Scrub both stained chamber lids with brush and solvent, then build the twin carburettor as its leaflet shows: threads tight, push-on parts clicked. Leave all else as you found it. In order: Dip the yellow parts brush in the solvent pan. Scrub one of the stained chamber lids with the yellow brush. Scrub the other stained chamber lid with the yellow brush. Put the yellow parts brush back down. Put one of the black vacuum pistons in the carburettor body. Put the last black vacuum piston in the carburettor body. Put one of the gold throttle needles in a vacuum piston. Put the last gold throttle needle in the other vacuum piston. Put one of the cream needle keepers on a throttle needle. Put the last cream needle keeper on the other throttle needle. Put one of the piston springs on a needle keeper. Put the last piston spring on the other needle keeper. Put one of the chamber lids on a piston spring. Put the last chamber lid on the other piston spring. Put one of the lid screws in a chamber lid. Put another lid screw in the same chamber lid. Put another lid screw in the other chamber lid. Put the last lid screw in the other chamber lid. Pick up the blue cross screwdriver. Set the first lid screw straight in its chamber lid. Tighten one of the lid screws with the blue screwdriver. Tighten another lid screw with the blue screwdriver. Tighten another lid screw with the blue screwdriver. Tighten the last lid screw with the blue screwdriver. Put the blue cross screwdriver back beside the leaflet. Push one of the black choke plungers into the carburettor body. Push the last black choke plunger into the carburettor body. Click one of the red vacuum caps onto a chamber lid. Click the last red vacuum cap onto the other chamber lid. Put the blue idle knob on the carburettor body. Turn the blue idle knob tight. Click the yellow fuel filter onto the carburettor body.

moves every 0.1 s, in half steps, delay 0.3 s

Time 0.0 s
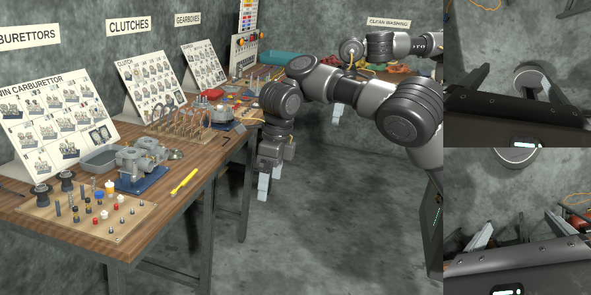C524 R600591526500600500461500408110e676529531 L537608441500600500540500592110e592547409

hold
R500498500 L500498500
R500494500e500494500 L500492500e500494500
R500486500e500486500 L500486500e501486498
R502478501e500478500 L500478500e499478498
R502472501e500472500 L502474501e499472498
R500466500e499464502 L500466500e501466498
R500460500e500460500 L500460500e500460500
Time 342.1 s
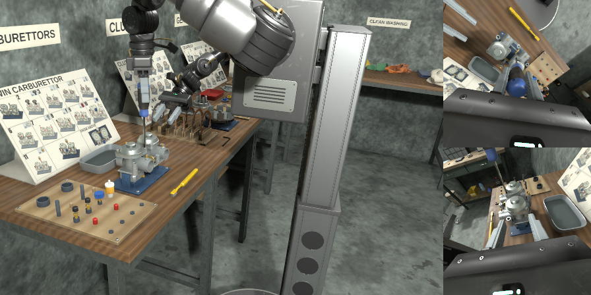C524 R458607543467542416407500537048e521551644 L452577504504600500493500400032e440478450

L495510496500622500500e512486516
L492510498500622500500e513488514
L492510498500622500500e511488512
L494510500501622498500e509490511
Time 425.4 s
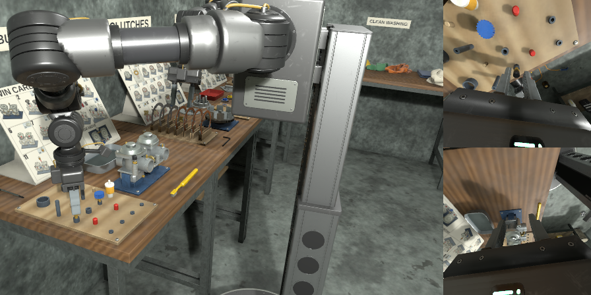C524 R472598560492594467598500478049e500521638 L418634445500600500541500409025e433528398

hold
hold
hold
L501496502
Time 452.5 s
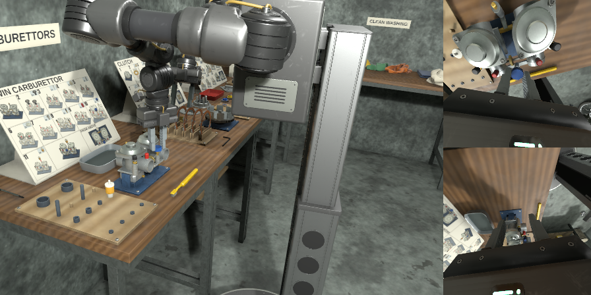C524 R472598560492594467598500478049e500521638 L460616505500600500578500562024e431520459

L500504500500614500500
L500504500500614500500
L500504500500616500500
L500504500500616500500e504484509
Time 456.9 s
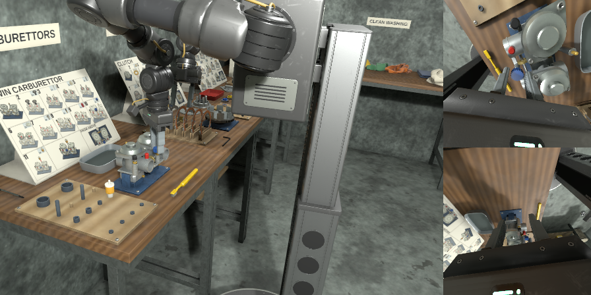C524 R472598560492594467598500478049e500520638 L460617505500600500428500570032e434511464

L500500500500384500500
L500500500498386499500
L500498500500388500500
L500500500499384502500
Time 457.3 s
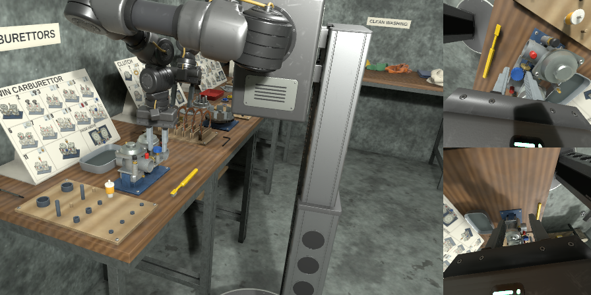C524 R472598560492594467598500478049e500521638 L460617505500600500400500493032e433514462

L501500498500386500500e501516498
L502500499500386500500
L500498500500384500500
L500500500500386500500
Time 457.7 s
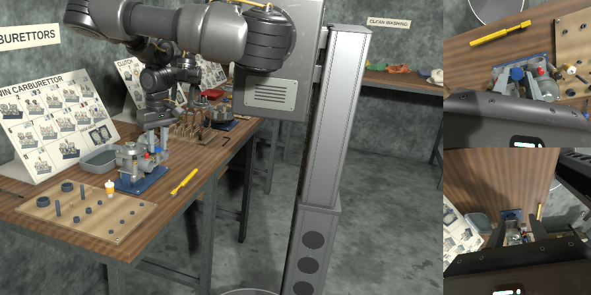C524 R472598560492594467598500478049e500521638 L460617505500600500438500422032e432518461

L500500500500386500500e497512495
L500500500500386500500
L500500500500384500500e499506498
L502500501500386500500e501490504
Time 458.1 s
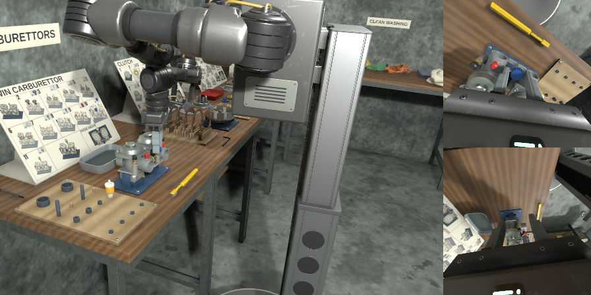C524 R472598560492594467598500478049e500521638 L460617505500600500516500401032e431521459

L500500500500386500500
L500500500498386499500e498506499
Re502502501 L501500498501386498500e499504498
L500498500500386500500e503488505
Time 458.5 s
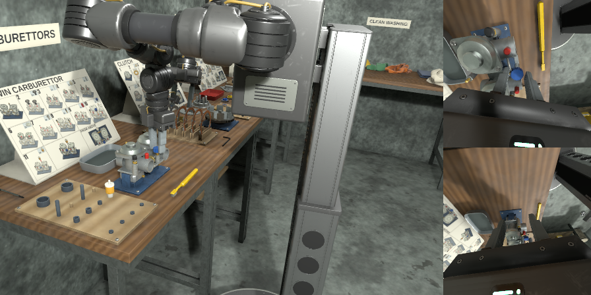C524 R472598560492594467598500478049e500520638 L460617505500600500584501446032e431521459

L500498500500386500500e501490502
L500500500500394500500
L501500498500432500500
L500498500500474500500
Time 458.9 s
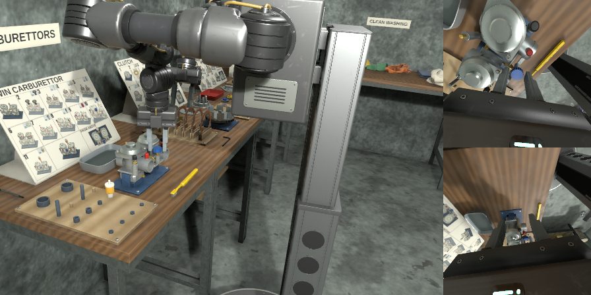C524 R472598560492594467598500478049e500520638 L460617505500600500596500527032e431520460

L500500500
hold
L500500500500500500468
L502500501
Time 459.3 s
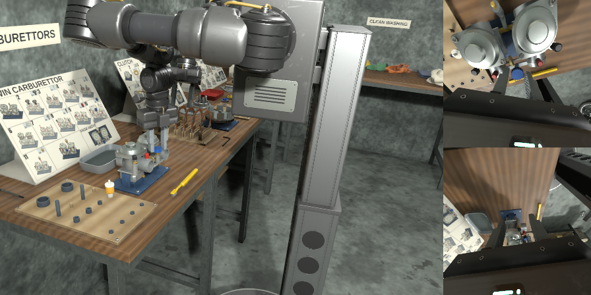C524 R472598560492594467598500478049e500520638 L460617505500600500578500563032e431522459

hold
hold
L500500500500508500500
L500500500500546500500
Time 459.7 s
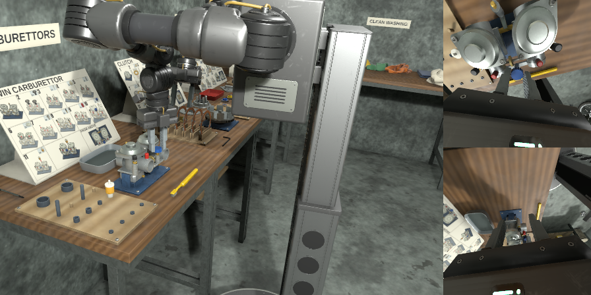C524 R472598560492594467598500478049e500521638 L460617505500600500578500563024e431522459

L500502500500588500500e501486504
L500502500500610500500
L500502500500614500500
L500502500500612500500e505484510
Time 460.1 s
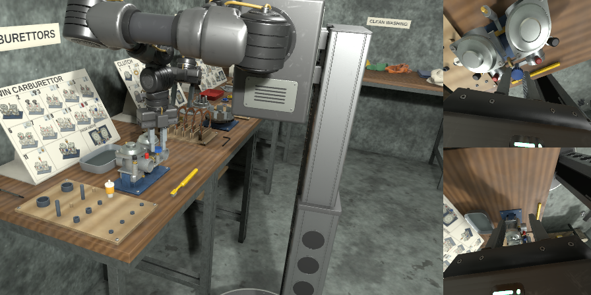C524 R472598560492594467598500478049e500520638 L460617505500600500594500534024e431520459

L501502498500614500500
L502502499500616500500
L502502499500614500500e502484507
L502502499500614500500
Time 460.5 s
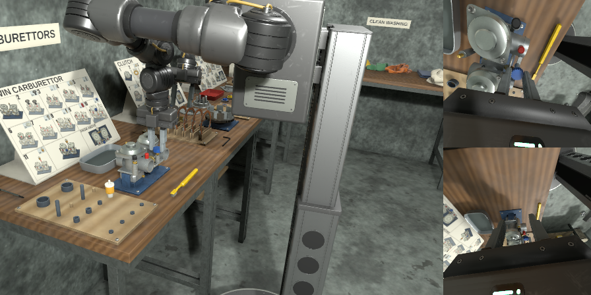C524 R472598560492594467598500478049e500521638 L460617505500600500589500454024e432517461

L502502499500616500500
L501502498500614500500e507482510
L501502498500614500500
L501502498500616500500
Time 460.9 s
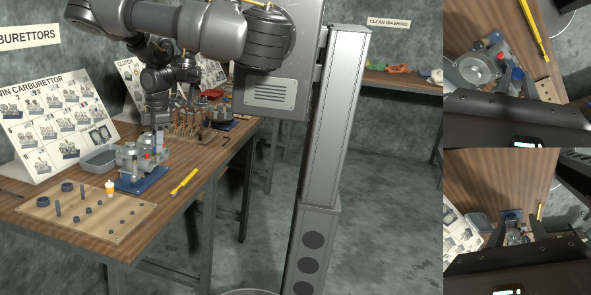C524 R472598560492594467598500478049e500520638 L460617505500600500525500403024e433514462

L501502498500614500500
L501502498500614500500e507482512
L501502498500614500500
L501502498500616500500
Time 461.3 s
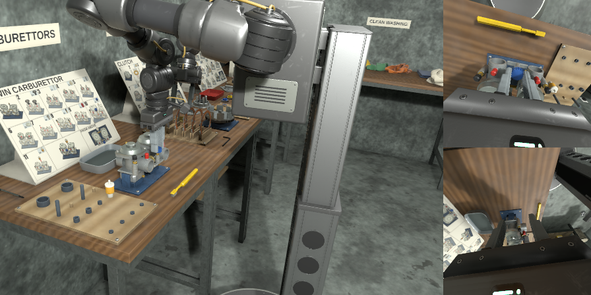C524 R472598560492594467598500478049e500521638 L460617506500600500445500417024e434510464

L501502498500614500500
L501502498500614500500e509482513
L501502498500614500500e503494505
L501502498500616500500e500506500
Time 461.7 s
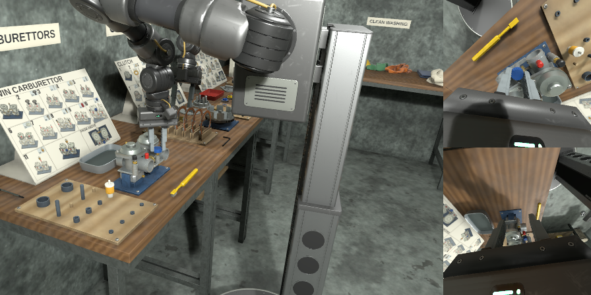C524 R472598560492594467598500478049e500520638 L460617506500600500401500485024e435507466

L501502498500616500500
L501502498500616500500
L501502498500614500500e497506497
L501502498500612500500
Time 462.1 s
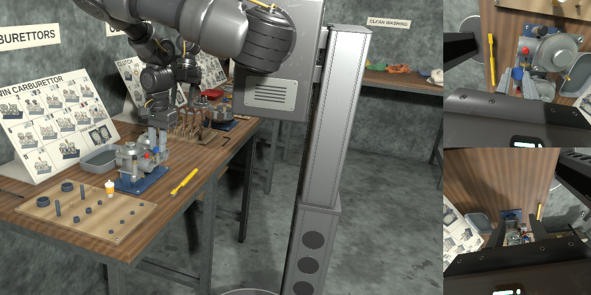C524 R472598560492594467598500478049e500521638 L460617505500600500423500563024e436505467

L500502500500614500500
L500502500500614500500
L500502500500606500500
L500502500500568500500
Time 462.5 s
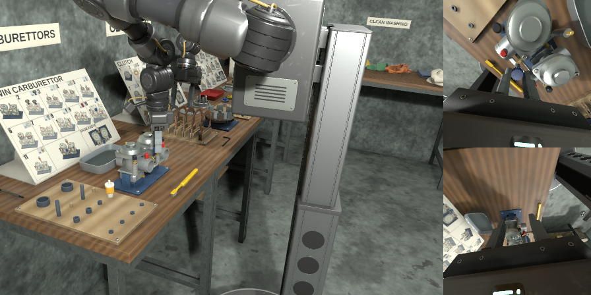C524 R472598560492594467598500478049e500520638 L460617505500600500495500600024e436505468

L500502500500526500500
hold
hold
L500502500500498500510
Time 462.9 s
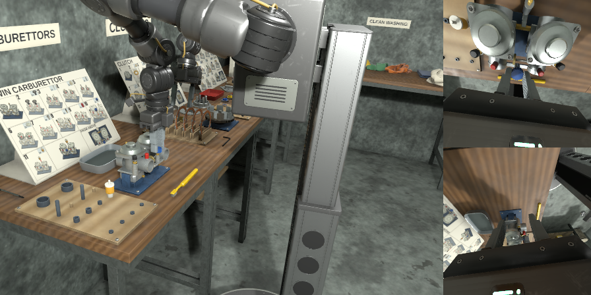C524 R472598560492594467598500478049e500520638 L460617505500600500544500590024e437503469

L500502500500498500508
hold
hold
L500500500500492500500
L501500498500454500500
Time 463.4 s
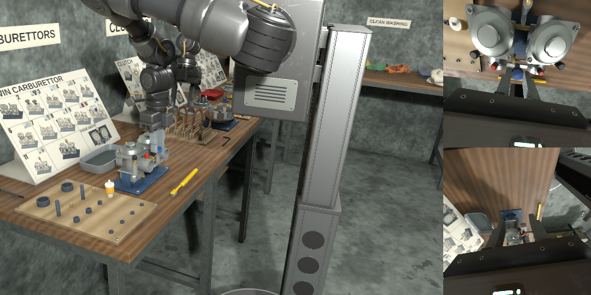C524 R472598560492594467598500478049e500520638 L460617505500600500544500590032e437503469

L501500498500412500500
L500500500500390500500
L500498500500386500500e496512493
L500500500500386500500
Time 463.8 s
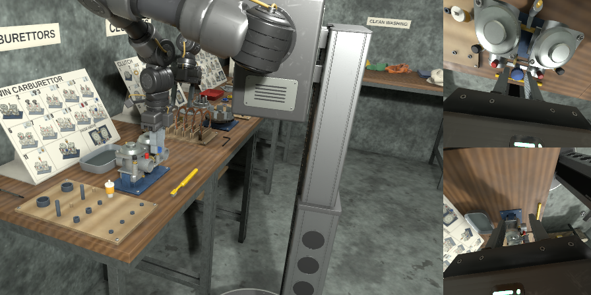C524 R472598560492594467598500478049e500520638 L460617505500600500514500599032e436505468

L500500500500384500500
L500500500500386500500
L500500500500384500500
L501500498500386500500e497512495
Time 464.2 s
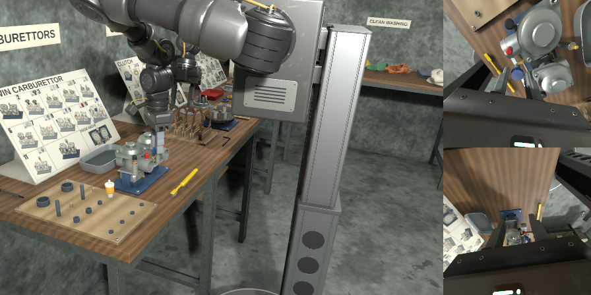C524 R472598560492594467598500478049e500520638 L460617505500600500436500577032e435508465

L500500500499388502500
L502500501499388502500
L502500501500384500500
L500500500500386500500
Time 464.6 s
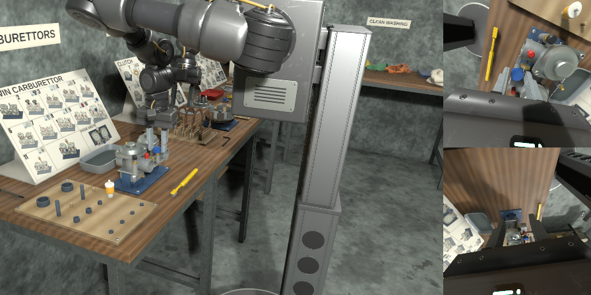C524 R472598560492594467598500478049e500521638 L460617505500600500400500504032e434511464

L498500499500386500500
L501500498500386500500e497510495
L500498500500384500500
L500500500500386500500
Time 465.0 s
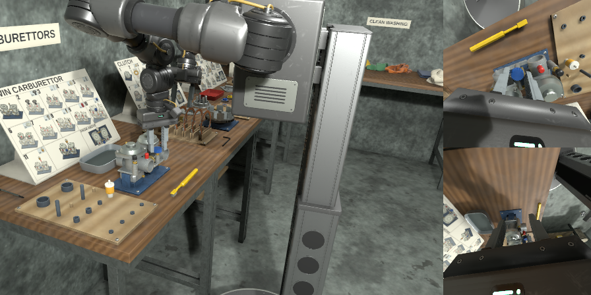C524 R472598560492594467598500478049e500521638 L460617505500600500430500429032e432516461

L500500500500386500500
L500500500500386500500
L500500500500384500500
Re500498500 L500500500500386500500e499512498
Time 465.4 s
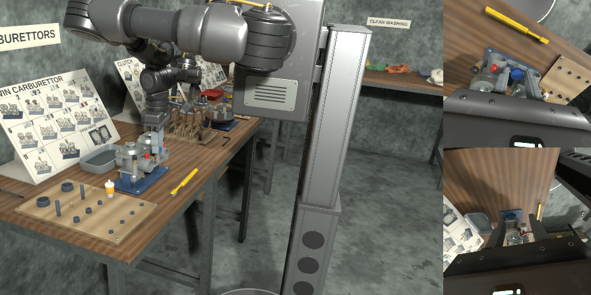C524 R472598560492594467598500478049e500520638 L460617505500600500506500400032e432519460

L500500500500386500500
L502500501500386500500
L502500499498386499500e501490504
L501500498498388499500
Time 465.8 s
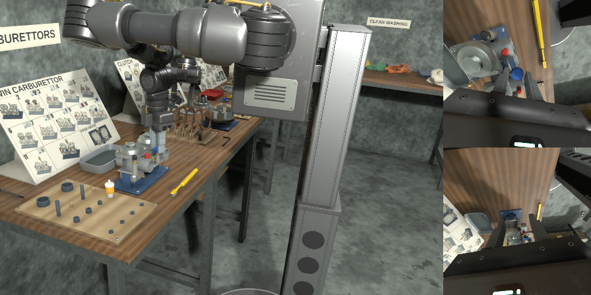C524 R472598560492594467598500478049e500520638 L460617505500600500578500437032e431522459

L500498500500386500500e498498499
L500498500500384500500
L500500500500394500500
L501502498500434500500
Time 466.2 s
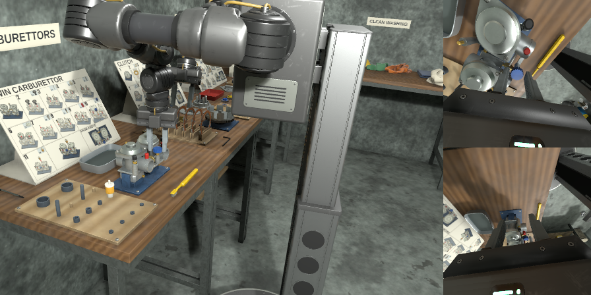C524 R472598560492594467598500478049e500520638 L460617505500600500599500516032e431522459

L500500500500474500500
hold
hold
L501500498500502500468
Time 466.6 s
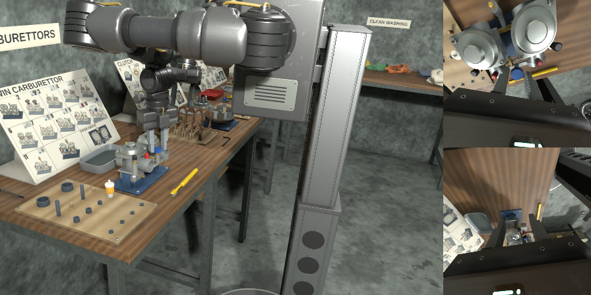C524 R472598560492594467598500478049e500520638 L460617505500600500578500563032e431525458

L501500498
hold
hold
L500500500500506500500
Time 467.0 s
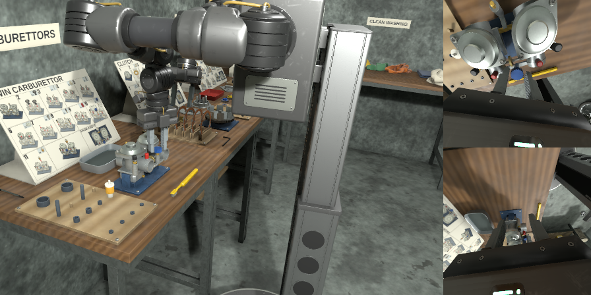C524 R472598560492594467598500478049e500520638 L460617505500600500578500562026e431525458

L500500500500546500500
L500500500500588500500e500482506
L500502500500612500500
L500502500500614500500
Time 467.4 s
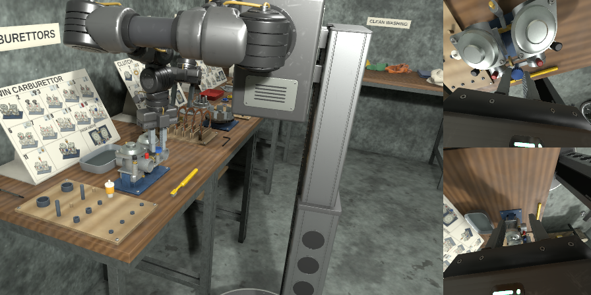C524 R472598560492594467598500478049e500520638 L460617505500600500585500552023e431524458

L500502500500614500500
L500502500500614500500e502484507
L502502501500616500500
L502502501500614500500
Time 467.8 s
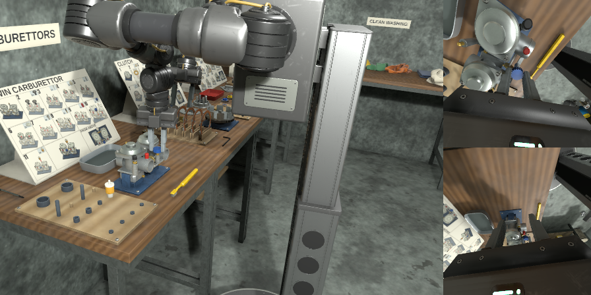C524 R472598560492594467598500478049e500520638 L460617505500600500596500473024e431521459

L502502501500614500500e502480507
L502502501500614500500
L502502499500614500500
L502502499500614500500
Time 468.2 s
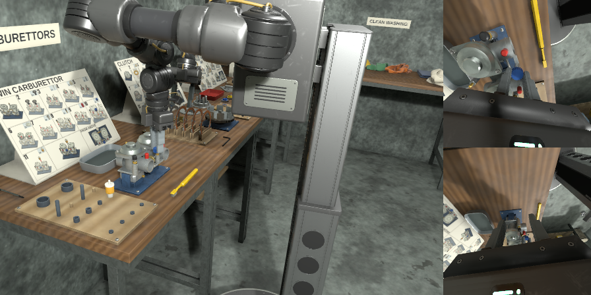C524 R472598560492594467598500478049e500520638 L460617505500600500545500411024e432517461

L502502499500616500500e505482510
L502502499500616500500
L502502499498616499500
L502502499498614499500
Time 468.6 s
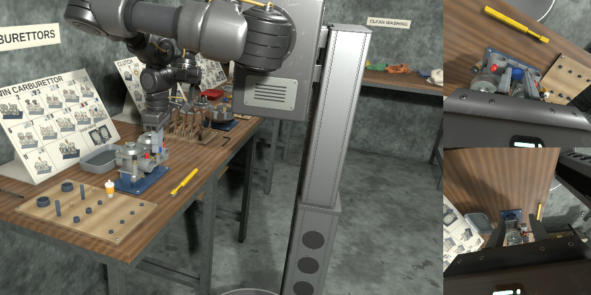C524 R472598560492594467598500478049e500520638 L460617505500600500464500407024e433513463

L502502499500614500500e505482510
L501502498500614500500
L501502498500614500500
L501502498500614500500
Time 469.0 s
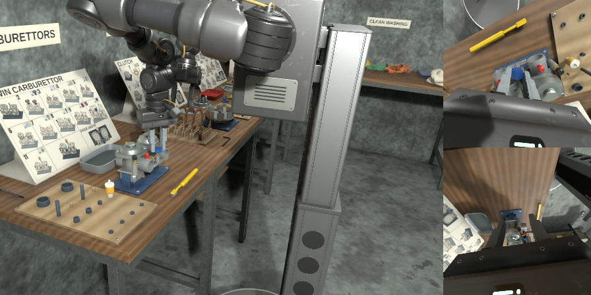C524 R472598560492594467598500478049e500520638 L460617506500600500406500465024e434510465

L501502498500614500500e512480516
L501502498500614500500
L501502498500614500500e500502500
L501502498500614500500
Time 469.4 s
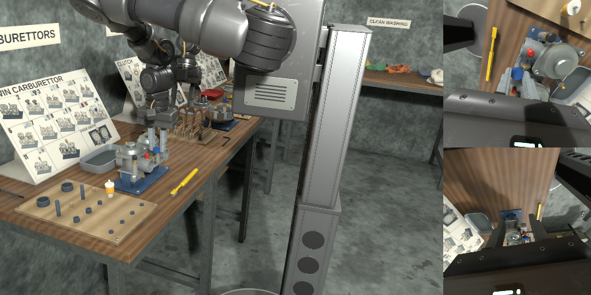C524 R472598560492594467598500478049e500520638 L460617506500600500411500545024e435506467

L501502498500614500500
L501502498500614500500
L501502498500616500500
L500502500500606500500
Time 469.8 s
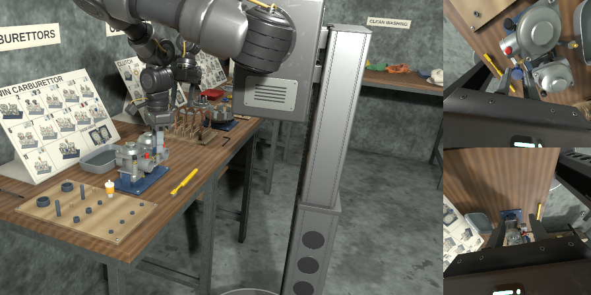C524 R472598560492594467598500478049e500520638 L460617505500600500474500596024e436505468

L500502500500568500500
L500502500500526500500
hold
hold
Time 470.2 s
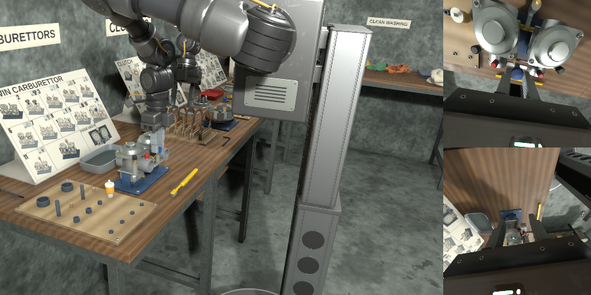C524 R472598560492594467598500478049e500520638 L460617505500600500542500591024e437503469

L500502500500498500510
L500502500500498500508
hold
hold
L500500500500492500500
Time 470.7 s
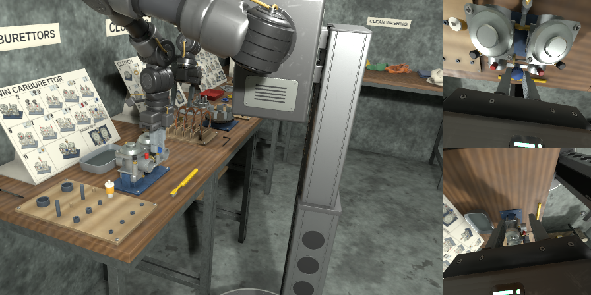C524 R472598560492594467598500478049e500520638 L460617505500600500545500589026e437503469

L500498500500454500500
L500498500500410500500
L501500498500390500500
L501502498500386500500e494514492
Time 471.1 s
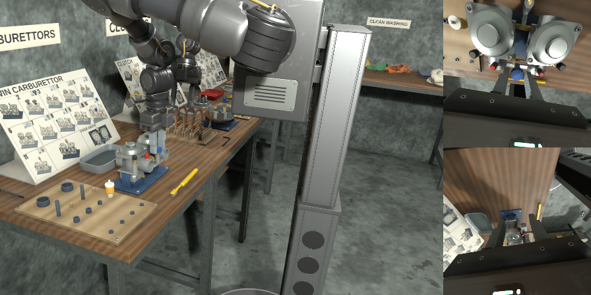C524 R472598560492594467598500478049e500520638 L460617505500600500532500595032e437503469

L500500500499384502500
L500500500499386502500
L500500500500386500500
L498500499500386500500
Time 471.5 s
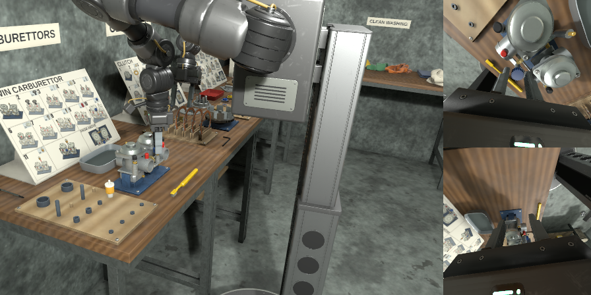C524 R472598560492594467598500478049e500520638 L460617505500600500453500588032e435506467

L500500500500386500500e493514490
L500500500500386500500
L500500500499386502500
L502500501499386502500
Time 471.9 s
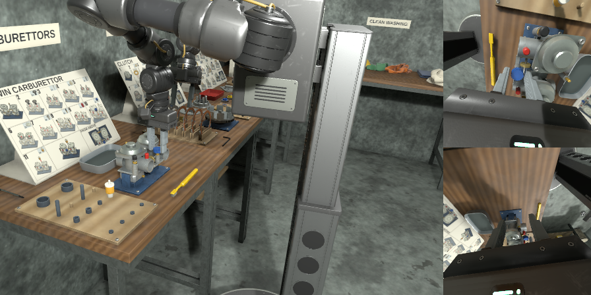C524 R472598560492594467598500478049e500520638 L460617505500600500403500524032e434511464

L500498500500386500500e498514493
L501500498500386500500
L500500500500386500500
L500500500500386500500
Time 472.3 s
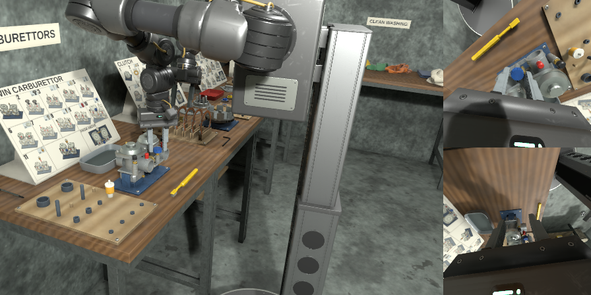C524 R472598560492594467598500478049e500520638 L460617505500600500417500444032e433514462

L500500500500386500500e497512495
L500500500500386500500
L500500500500386500500
L501500498500386500500
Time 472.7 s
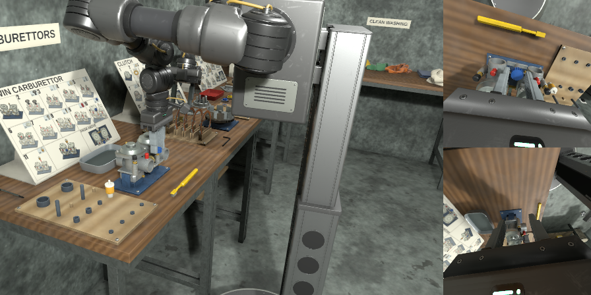C524 R472598560492594467598500478049e500520638 L460617505500600500486500401032e432518461

L501500498500386500500
L500500500500388500500
L500500500498384499500e499502502
Re500500500 L502498501498384499500e504482509
